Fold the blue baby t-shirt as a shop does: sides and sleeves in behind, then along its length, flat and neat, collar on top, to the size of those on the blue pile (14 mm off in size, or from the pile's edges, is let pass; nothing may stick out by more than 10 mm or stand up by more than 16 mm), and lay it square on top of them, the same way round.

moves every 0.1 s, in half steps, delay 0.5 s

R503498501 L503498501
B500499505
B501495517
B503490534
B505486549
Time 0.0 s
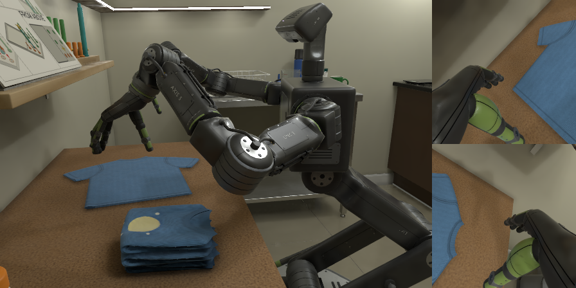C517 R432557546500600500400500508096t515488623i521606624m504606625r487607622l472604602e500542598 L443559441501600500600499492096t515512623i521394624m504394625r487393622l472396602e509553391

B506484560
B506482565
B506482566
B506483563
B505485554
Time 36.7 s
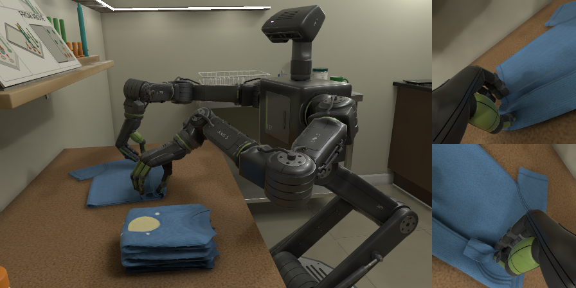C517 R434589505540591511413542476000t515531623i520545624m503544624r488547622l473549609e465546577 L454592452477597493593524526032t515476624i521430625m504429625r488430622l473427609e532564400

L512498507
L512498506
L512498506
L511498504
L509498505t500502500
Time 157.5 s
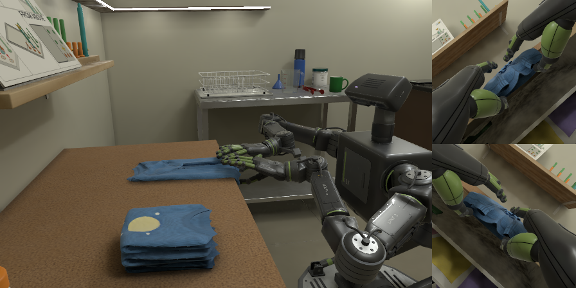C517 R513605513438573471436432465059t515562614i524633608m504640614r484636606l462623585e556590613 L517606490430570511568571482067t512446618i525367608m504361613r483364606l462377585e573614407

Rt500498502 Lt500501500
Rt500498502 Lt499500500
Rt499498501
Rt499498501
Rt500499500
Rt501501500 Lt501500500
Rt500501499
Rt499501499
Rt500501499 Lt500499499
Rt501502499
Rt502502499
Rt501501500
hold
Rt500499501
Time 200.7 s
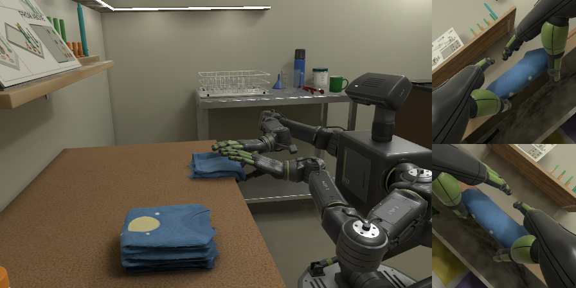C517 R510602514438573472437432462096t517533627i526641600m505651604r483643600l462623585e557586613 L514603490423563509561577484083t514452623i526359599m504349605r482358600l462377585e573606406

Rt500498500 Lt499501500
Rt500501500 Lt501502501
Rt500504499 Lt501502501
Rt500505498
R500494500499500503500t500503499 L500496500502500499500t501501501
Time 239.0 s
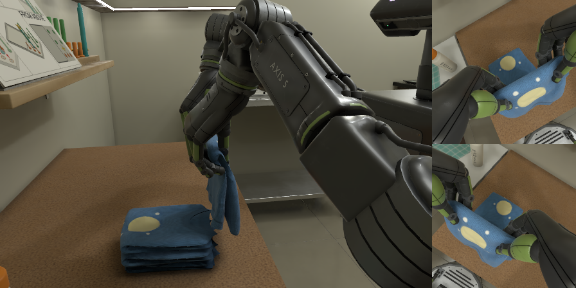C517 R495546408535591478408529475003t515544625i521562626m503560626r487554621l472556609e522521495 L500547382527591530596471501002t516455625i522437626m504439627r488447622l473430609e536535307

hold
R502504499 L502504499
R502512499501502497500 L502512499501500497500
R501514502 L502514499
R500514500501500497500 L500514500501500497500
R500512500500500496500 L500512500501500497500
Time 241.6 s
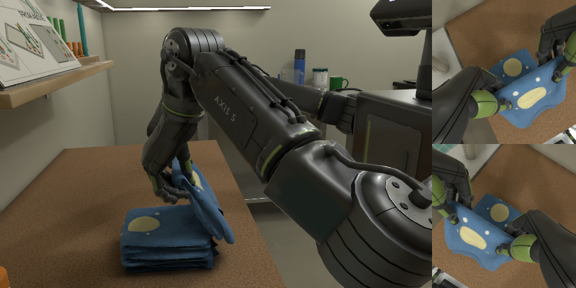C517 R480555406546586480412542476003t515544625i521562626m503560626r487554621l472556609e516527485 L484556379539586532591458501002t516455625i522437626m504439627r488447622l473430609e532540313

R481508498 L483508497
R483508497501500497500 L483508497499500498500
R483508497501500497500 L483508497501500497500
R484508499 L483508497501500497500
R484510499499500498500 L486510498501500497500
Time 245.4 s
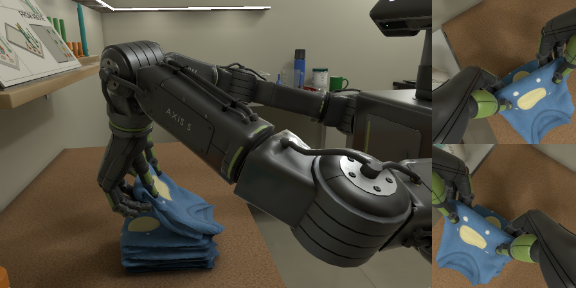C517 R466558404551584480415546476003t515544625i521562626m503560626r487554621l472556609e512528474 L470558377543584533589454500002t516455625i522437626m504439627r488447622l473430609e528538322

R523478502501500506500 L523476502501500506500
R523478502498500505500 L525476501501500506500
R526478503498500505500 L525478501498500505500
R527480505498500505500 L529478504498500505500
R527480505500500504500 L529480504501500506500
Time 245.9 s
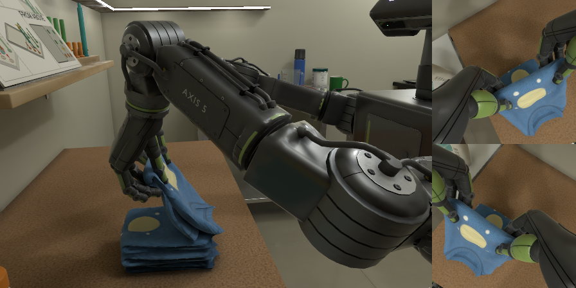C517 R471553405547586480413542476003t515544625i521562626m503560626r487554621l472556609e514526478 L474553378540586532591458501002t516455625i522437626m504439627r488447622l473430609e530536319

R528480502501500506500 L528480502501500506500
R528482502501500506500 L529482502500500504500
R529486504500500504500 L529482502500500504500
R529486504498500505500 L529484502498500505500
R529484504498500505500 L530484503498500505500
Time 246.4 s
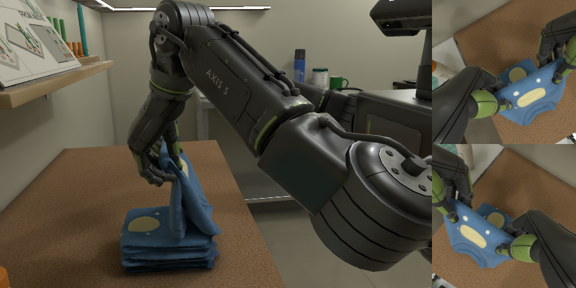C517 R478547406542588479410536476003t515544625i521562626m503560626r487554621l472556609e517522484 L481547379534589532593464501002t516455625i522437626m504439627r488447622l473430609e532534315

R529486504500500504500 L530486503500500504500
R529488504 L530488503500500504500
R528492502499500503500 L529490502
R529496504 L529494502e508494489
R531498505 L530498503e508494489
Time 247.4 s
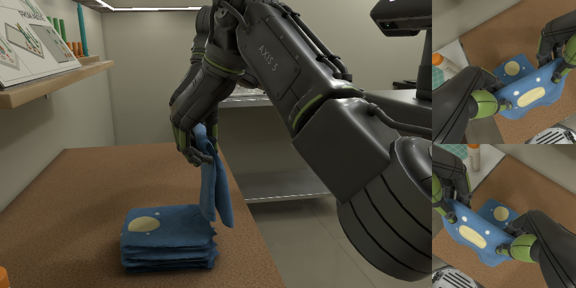C517 R492542407534591477407529476003t515544625i521563626m503560626r487554621l472556609e521520492 L497542380527591531596471502002t516455625i522437626m504439627r488447622l473430609e536532309

R503516501 L502516499e505506491
R503516501 L503518501
R503512501 L502510499
L502502499
L502498499
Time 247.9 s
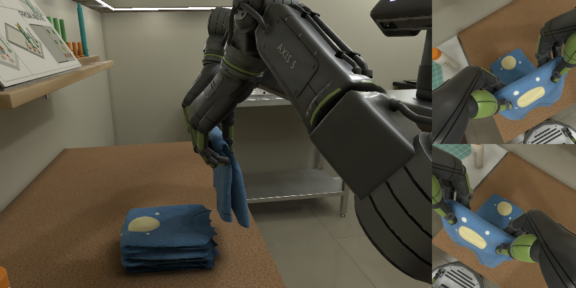C517 R497544408535591478408529476003t515544625i521563626m503560626r487554621l472556609e522520494 L502544381527591531596471502002t516455625i522437626m504439627r488447622l473430609e538530306

hold
hold
hold
hold
hold
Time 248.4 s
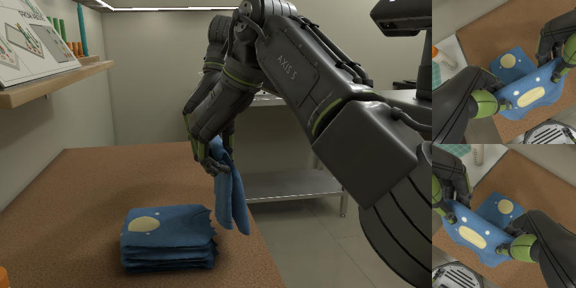C517 R497547408535591477408529475003t515544625i521563626m503560626r487554621l472556609e522521495 L502546381528591531596470502002t516455625i522437626m504439627r488447622l473430609e539532305

hold
hold
hold
hold
hold
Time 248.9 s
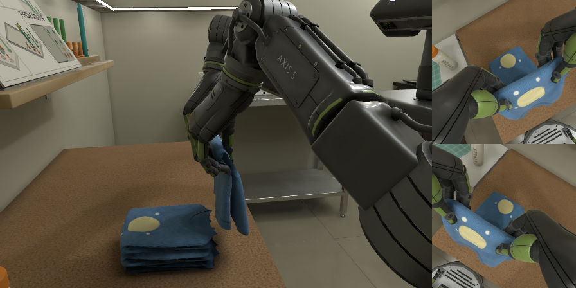C517 R497547408535591477408529475003t515544625i521563626m503560626r487554621l472556609e522521495 L501546381528591531596470502002t516455625i522437626m504439627r488447622l473430609e539532305

hold
hold
R501504497502500499500 L501504497
R501512497501500497500 L500512496501500497500
R500514496 L500514496
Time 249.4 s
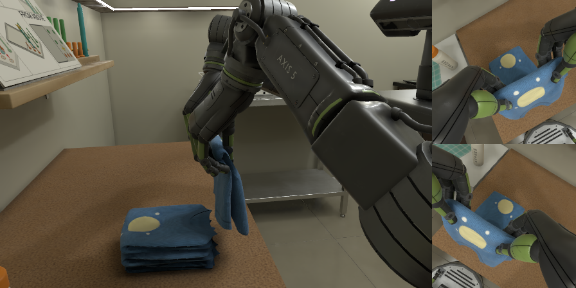C517 R497547408535591477408529475003t515544625i521563626m503560626r487554621l472556609e522521495 L502546381528591531596470502002t516455625i522437626m504439627r488447622l473430609e539532305

R498514496501500497500 L498512496501500497500
R498512496501500497500 L496512497501500497500
R496510497501500497500 L494510496501500497500
R493510499500500496500 L490508498500500496500
R488508499 L486506498
R484506499501500497500 L483506497501500497500
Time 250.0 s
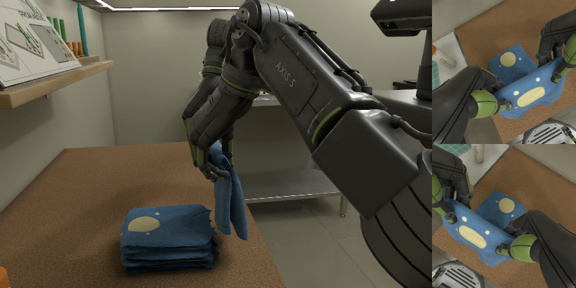C517 R497549407536591478408531476003t515544625i521563626m503560626r487554621l472556609e521522494 L501549380529591531595469502002t516455625i522437626m504439627r488447622l473430609e539534304

R481506498501500497500 L480504496501500497500
R481504498500500496500 L480504496500500496500
R479504499 L479504497
R479502499501500497500 L479504499501500497500
R481502498501500497500 L479502499501500497500
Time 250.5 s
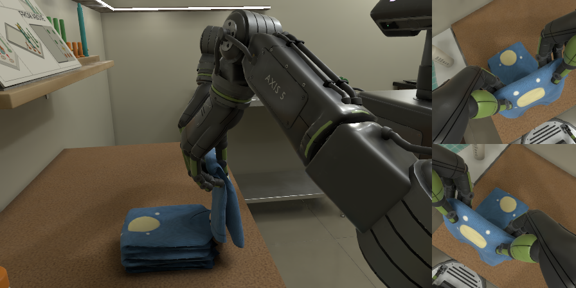C517 R494553406539589479409534475003t515544625i521563626m503560626r487554621l472556609e520524492 L498552379532589531594466502002t516455625i522437626m504439627r488447622l473430609e538536305

R481502498501500497500 L479502497501500497500
R479502499500500496500 L478502495500500496500
R477502498 L479502497
R479504497501500497500 L479504497499500498500
R479504499501502497500 L477504498501500497500
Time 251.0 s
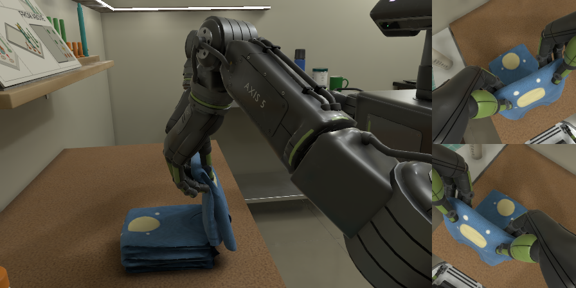C517 R488554406542588479410537476003t515544625i521563626m503560626r487554621l472556609e518525489 L492554379535588532593462501002t516455625i522437626m504439627r488447622l473430609e536537307

R479504499500502496500 L477506498500500496500
R479506499500500496500 L479508497
R479508499 L479508497501498497500
R479508499501500497500 L479508499500500496500
R479508499500500496500 L479508499500500496500
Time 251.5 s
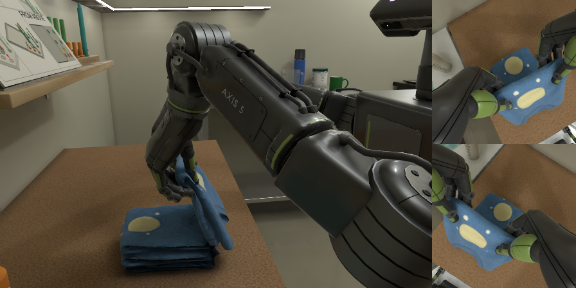C517 R482556405546587480412541476003t515544625i521562626m503560626r487554621l472556609e516526485 L485555378538587532591459501002t516455625i522437626m504439627r488447622l473430609e534537311

R479508499500500496500 L479510499501500497500
R480508500501500497500 L481512498501500497500
R482510500501500497500 L481510498501500497500
R484510499501500497500 L481510498501500497500
R482510500501500497500 L481512498500500496500
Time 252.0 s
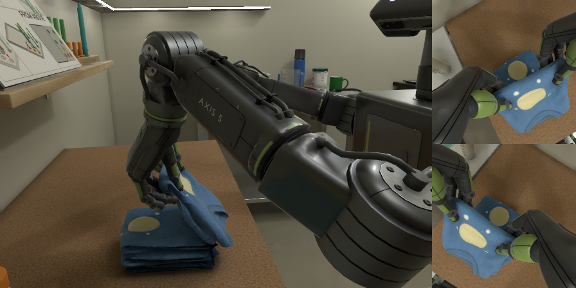C517 R476558404548585480413544476003t515544625i521562626m503560626r487554621l472556609e514528482 L479557377542585532590456501002t516455625i522437626m504439627r488447622l473430609e532538314

R482510500501502497500 L483512497
R484510499501502497500 L484510499499498498500
R484510499501500497500 L484510499501498497500
R487510500 L486512498501500497500
R487512500499500498500 L486512498
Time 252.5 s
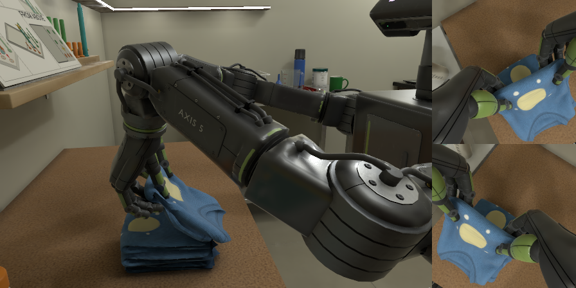C517 R470561404552583480415547476003t515544625i521562626m503560626r487554621l472556609e512530476 L473561377545583533588453500002t516455625i522437626m504439627r488447622l473430609e529539319

R487510500499500498500 L487512500499500498500
R487510500 L488512499
R488510499501500497500 L488512499501500497500
R490510498 L488510499
R491510500 L490510498
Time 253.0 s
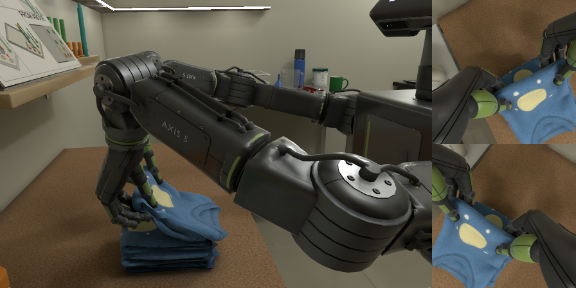C517 R465564404554582481416550477003t515544625i521562626m503560626r487554621l472556609e511532472 L468565376547582533587450500002t516455625i522437626m504439627r488447622l473430609e528540323

R492508502499500498500 L491510500499500498500
R492508502 L493510499
R493506499 L495508498
R497504499502502499500 L497504499
R501500502
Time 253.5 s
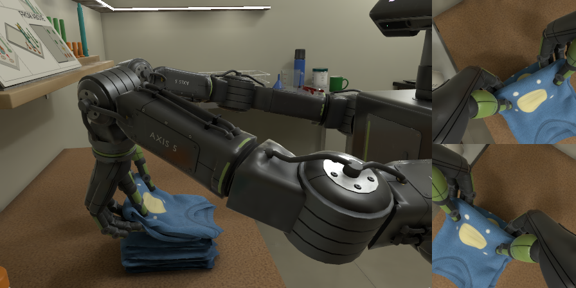C517 R461568403556581481418552476003t515544625i521562626m503560626r487554621l472556609e510533468 L464568376549581534586448500002t516455625i522437626m504439627r488447622l473430609e526540327

R503498501500500500500
hold
hold
hold
hold
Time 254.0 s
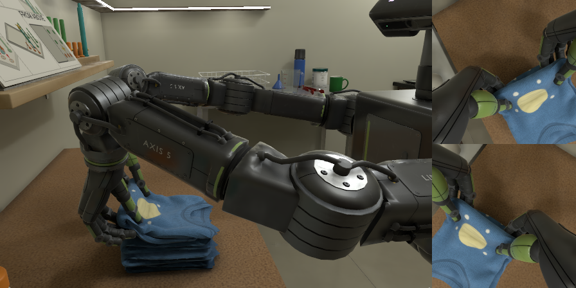C517 R459570403557580481418553477003t515544625i521562626m503560626r487554621l472556609e510534465 L462571376549580533585448500002t516455625i522437626m504439627r488447622l473430609e525541329

L503496501
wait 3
R501500502 L502502499501500497500
R498502501 L500504500
R496506502501500497500 L498506501501500497500
R496508502 L498508501
R498508501 L500510500
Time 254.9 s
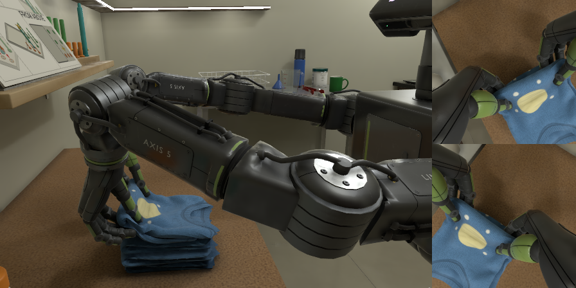C517 R459570403557580481418553477003t515544625i521562626m503560626r487554621l472556609e510534465 L462570376549580533585448500002t516455625i522437626m504439627r488447622l473430609e525541329

R499508503 L500508500
R499508503 L501508502
R499506503 L501508502
hold
hold
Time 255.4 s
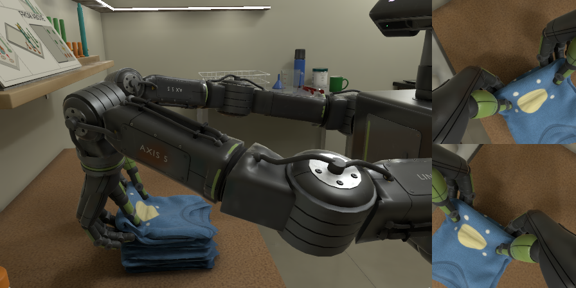C517 R458572403558579481419554477003t515544625i521562626m503560626r487554621l472556609e510535464 L461573376551579534584446500002t516455625i522437626m504439627r488447622l473430609e525541331

hold
hold
hold
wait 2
Rt501519493i500491497m501493497r500501500l500501500 L502496499t501482493i499509496m500508496r500498500
R501496502499500503500t500502498i500500499m501502499r500510501l499510501 L502496499499500503500t500499498i499501498m500499498r499491501l500496500
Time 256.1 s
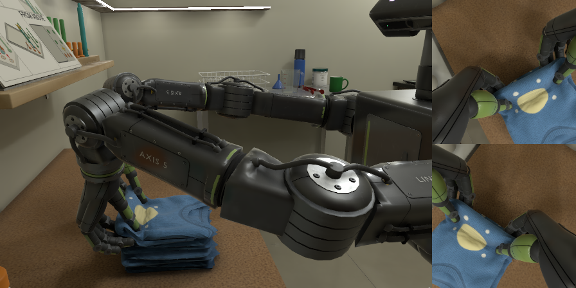C517 R457574403558579481419554477003t515544625i521563626m503560626r487554621l472556609e509536464 L460575377551579534584446500002t516455625i522437626m504439627r488447622l473430609e525543331

R501494502t499480500i500510500m501512499r500518501l499517501 L500494500500500504500t500516500i499490500m500489499r499480500l500491500
R501492502500500504500t500477500i500514500m500512499r500521500l500520500 L500494500498500505500t499527500i499486500m500485499r500478500l500490500
R502492499499500507500t500474498i500514499m500514499 L500494500499500507500t499529499i500487500m500485499r500484500e501494493
R502492499499500507500t500485499i500507500m500508500r500508499l501509499 L500494500499500507500t499517499i500494500m500492500r501493499e506492488
R499494498499500507500t500493499i500502500 L499492498500500509500t500506499m500497500e502498490
R497494499500500509500l501502500 L498492501500500509500
R498494501498500510500i500499500 L497494499500500509500
R497492499498500510500 L497492499500500509500
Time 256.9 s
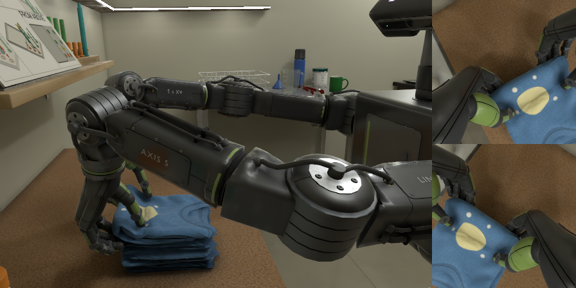C517 R457573404555581481417551477037t515522625i521576625m504573625r487575622l472576610e510535465 L460574376548581533586449500039t515478625i521424626m504425625r487424622l473420609e525542329

R496494500500500509500 L497492499500500509500
R495494498500500509500 L496494500498500510500
R496494500497500508500 L495494498497500508500
R496496500497500508500 L496494500499500507500
R496496500499500507500 L496494500499500507500
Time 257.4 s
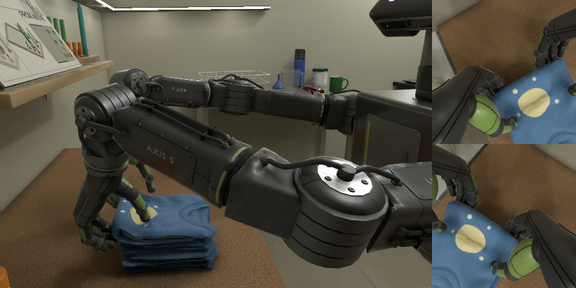C517 R455572403548585480413544476047t515515624i521578625m504578625r487578621l473580609e510535469 L458573376541585533590457500048t515484624i521422626m504422626r488422621l473420609e526542326

R495496498499500507500 L495496498499500507500
R495494498499500507500 L495494498499500507500
R496494500499500507500 L496494500499500507500
R496496500 L496496500501500506500
R496496500500500504500 L496496500500500504500
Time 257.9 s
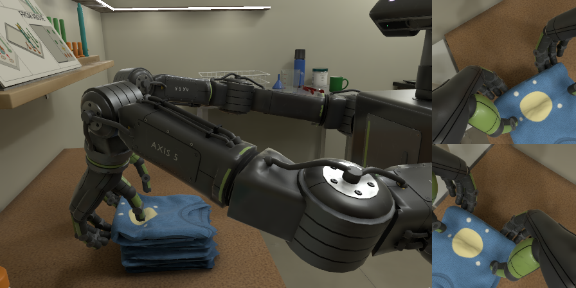C517 R453571403542588479410537475047t515515624i521578625m504578625r487578621l473580609e510535470 L456572376534588531593463501048t515484624i521422626m504422626r488422621l473420609e527542325

R497496499500500504500 L497496499500500504500
R497496499500500504500 L497496499
L497498499499498503500
R500498500499500503500
hold
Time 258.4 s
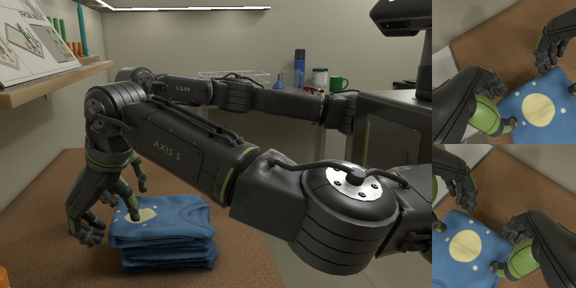C517 R451570403537590478408532475047t515515624i521578625m504578625r487578621l473580609e510534471 L454571376529590531595469501048t515484624i521422626m504422626r488422621l473420609e527542324

hold
hold
R503500501500500504500 L503500501500500504500
R505502502499500507500 L506504504500500509500
R506504504498500510500 L509506505498500510500
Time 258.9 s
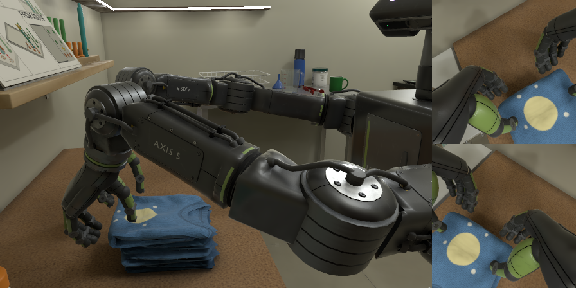C517 R450570403535591478408529475047t515515624i521578625m504578625r487578621l473580609e511534471 L453571375527591531596471502048t515484624i521422626m504422626r488422621l473420609e527542324

R507504501498500510500e506498522 L511506504498500510500
R509504500500500509500 L512504506500500509500
R509500500499500507500 L511502504500500509500
R509500500499500507500 L512500503499502507500
R508500503 L512500501
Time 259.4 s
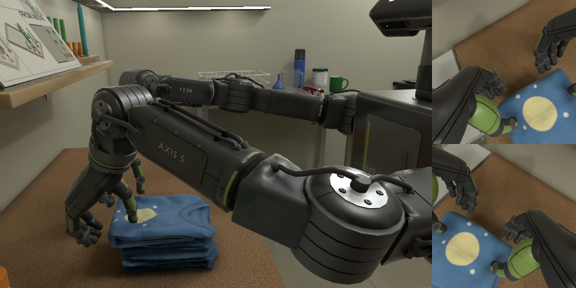C517 R450571403530593477406524475047t515515624i521578625m504578625r487578621l473580609e511535475 L453572376523593530597476502048t515484624i521422626m504422626r488422621l473420609e528543321

R506498504499500503500 L509500500499500503500
R507498501
L505498502
R506498499 L507498501
R507498501 L507498501
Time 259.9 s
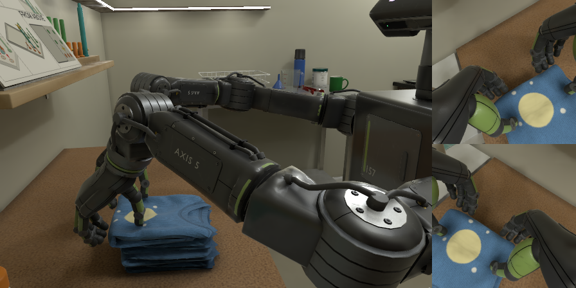C517 R452572403524594477405518475047t515515624i521578625m504578625r487578621l473580609e512534479 L456574377517594529598482502048t515484624i521422626m504422626r488422621l473420609e530545317

R507498501 L506498499
R507498501 L507498501
R507498501 L507498501
R507498501 L507498501
R507498501 L506498499
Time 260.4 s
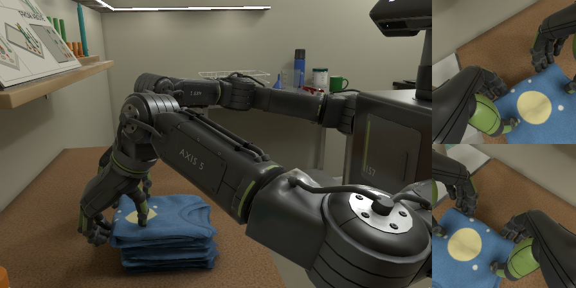C517 R453572403523594476405517475047t515515624i521578625m504578625r487578621l473580609e512534481 L457574377516594529599483502048t515484624i521422626m504422626r488422621l473420609e530545316

R507498501 L506498499
hold
L505498502
R503498501
hold
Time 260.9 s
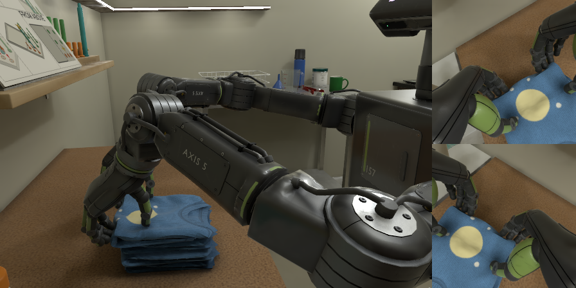C517 R454572404523594476405517475047t515515624i521578625m504578625r487578621l473580609e513534482 L458574377516594529599483502048t515484624i521422626m504422626r488422621l473420609e531546315

hold
hold
hold
hold
Lt500502501i500497501m500499500r500501500
Lt500510502i501488502m501493501r500510498l501505500
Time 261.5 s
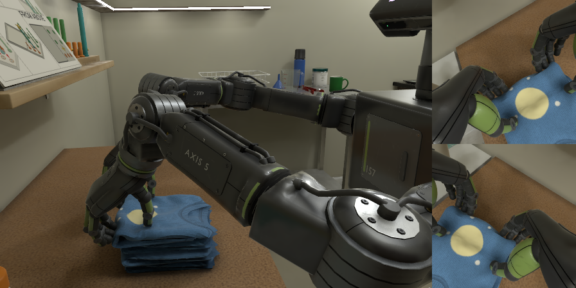C517 R455573404523594476405517475047t515515624i521578625m504578625r487578621l473580609e513534482 L459574377516594529598483502048t515484624i521422626m504422626r488422621l473420609e531546315

Lt500520500i502481500m501483501r501532478l503522493
Lt500523498i502481498m502477500r502536459l506540474
Lt500518497i502484497m502480499r502524454l505533458
Lr501507469l502516461
Lt500503499r501501489l500501479
Lr500500498l501500495
Lr500499497l501500497
Rt500499501i500503501m500501500
Rt499491502i501511502m500507501r501489496l500496500
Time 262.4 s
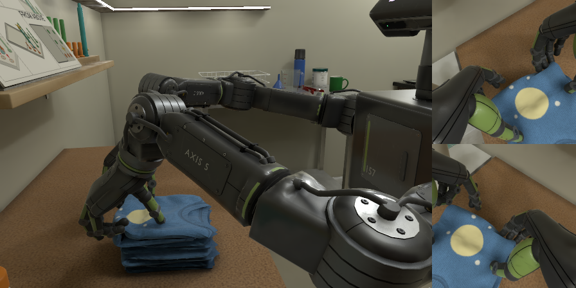C517 R455573404523594476405517475047t515515624i521578625m504578625r487578621l473580609e513534482 L459574378516594529598483502096t515511623i523396625m506396626r490461575l478461575e531546315

Rt499481501i502519501m501517501r501470481l503478494 Ll500500499
Rt500477498i502519499m502524500r502465462l507460475
Rt501482497i502516497m502521499r503476452l506466458
Rr502491469l503484459
Rt500496499l500498479
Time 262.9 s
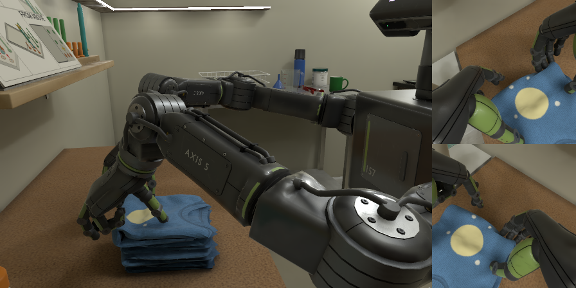C517 R455573404523594476405517475054t515513625i521582627m504580626r487576621l473579609e513534482 L459574378516594529599483502096t515512623i524394624m506394626r490460567l479461560e531546315

Rr500500498l500500494
Rr500501496l500500497
hold
Rr500500498
Rr500500499
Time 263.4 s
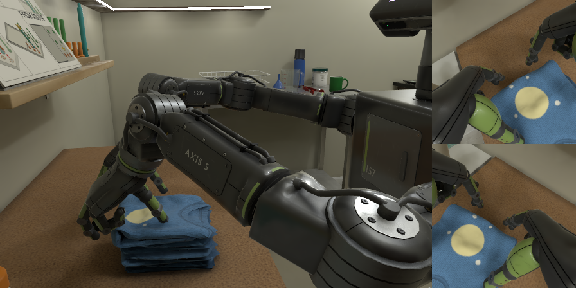C517 R455573404523594476405517475096t515488623i524605625m506606626r490540570l479539563e513534482 L459574378516594529598483502096t515512623i524394624m506394626r490460566l479461560e531546315

hold
L500498500
R497494499501502497500 L496494497501500497500
R491492500502502495500 L491490495500498496500
R485490501502500495500 L488488494499498494500
R483492501504502494500 L487490495500498491500
R482492500503502492500 L485492496500498491500
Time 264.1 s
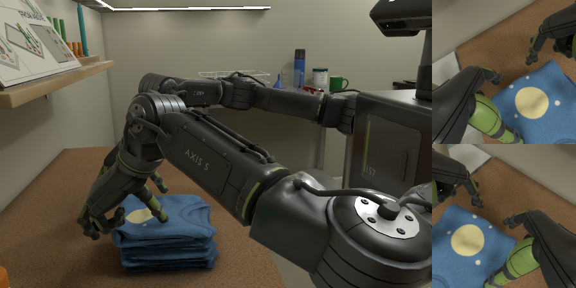C517 R455573404523594476405517475096t515488623i524605624m506606625r490540566l479539560e513534482 L459574377516594529598483502096t515512623i524394624m506394626r490460566l479461560e531546315

R481494498502500490500 L484494494500500491500
R481498498500500491500 L483496497500500491500
R483500497500500491500 L483500497500500491500
R483502497502500490500 L486504498502500490500
R486504498503500492500 L486506498502500490500
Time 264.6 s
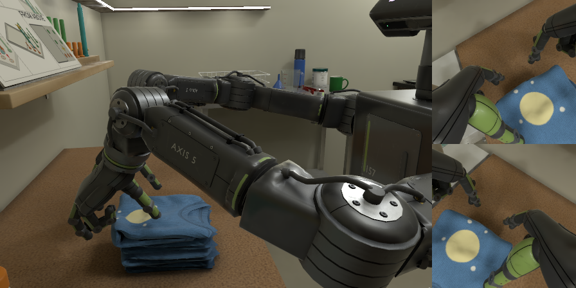C517 R451571404529593478406524477096t515488623i524605624m506606625r490540566l479539560e511533475 L455572376522593529597476503096t515512623i524394624m506394626r490460566l479461560e528543320

R488506497501500493500 L488506497500500491500
R490506498501500493500 L490506498499500494500
R496504500
hold
L503498501500500500500
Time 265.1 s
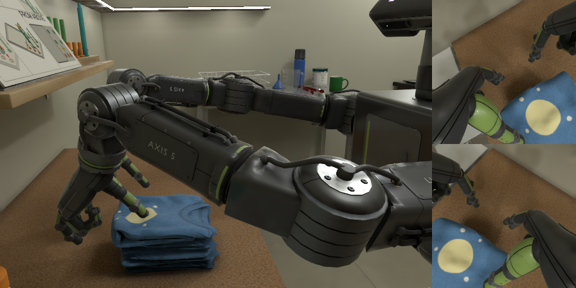C517 R446572403538590479409533477096t515488623i524605624m506606625r490540566l479539560e510534464 L450573375531590531594467503096t515512623i524394624m506394626r490460566l479461560e525541329

L503498501
hold
Lt500503499i497500500m498505500
Lt499507498i498503501m497508501
Li499508503m497508501
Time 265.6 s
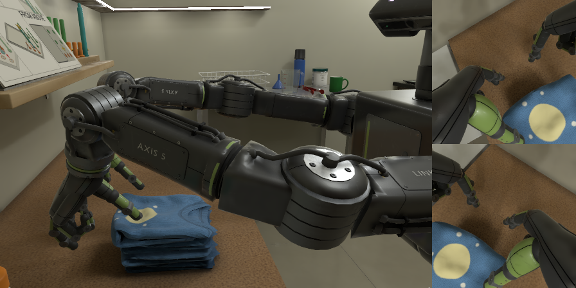C517 R444573403541589480410536477096t515488623i524605624m506606625r490540566l479539560e510534459 L449574375534589530593464503096t515512623i524394624m506394626r490460566l479461560e524541333

Lt499505498i503508503m498507501
Li502508502m499506501
Li501508502m499506501
Li500508502m500506501
Li500508501m500506501
